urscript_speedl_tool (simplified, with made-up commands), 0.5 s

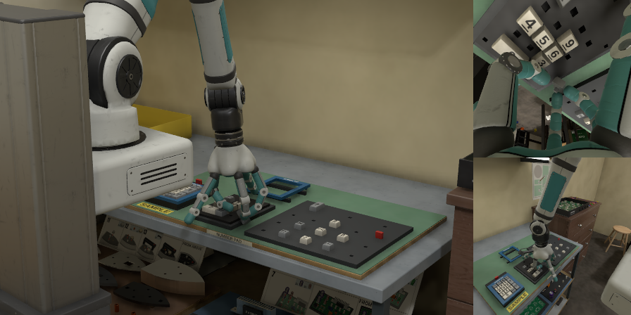R 0 602 1574, 10 99 -7, 78 -12 -62, 36, tips 0 -18 132, 113 -37 129, 11 27 141, -11 29 143, -111 -36 131. Base. Camera 640, 0 29 96, 100 0 0

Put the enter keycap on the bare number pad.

speedl(in_tool([-0.002, 0.004, -0.031, 0.13, 0.00, 0.00]), a=5)
rq_move(222)
set_thumb([0.000, 0.000, 0.000])
set_index([0.000, 0.000, 0.000])
set_middle([0.000, -0.022, -0.014])
set_ring([-0.005, -0.028, -0.016])
set_little([-0.001, -0.001, -0.002])
set_base([0.000, 0.000, 0.000])
